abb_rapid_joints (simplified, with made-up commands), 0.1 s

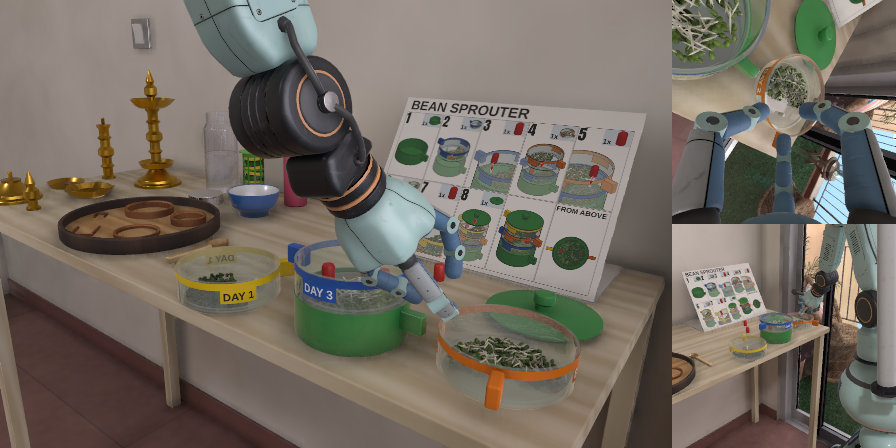R joints 44 16 137 -20 -22 72, 350 -336 112, 52 -42 -75, -16 -90 40, 37, tips 0 -26 147, 23 13 146, -23 13 146. Torso joints 279. Base. Camera -176 -416 341, 90 33 -30, 35 -94 2
MoveAbsJ [44.0,16.4,136.7,-19.7,-21.6,71.6], v10, fine, tool0;
g_MoveTo 37.2;
Set_thumb [0.0,-26.2,146.6];
Set_index [23.2,13.5,146.4];
Set_middle [-23.3,13.1,146.5];
Set_torso [279.2];
Set_base [0.0,0.0,0.0];

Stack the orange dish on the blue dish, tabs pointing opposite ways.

MoveAbsJ [46.4,19.8,136.8,-19.3,-26.0,74.6], v200, fine, tool0;
g_MoveTo 36.8;
Set_thumb [0.0,-26.3,146.6];
Set_index [23.6,13.1,146.5];
Set_middle [-22.9,13.1,147.1];
Set_base [-0.2,-0.1,0.0];
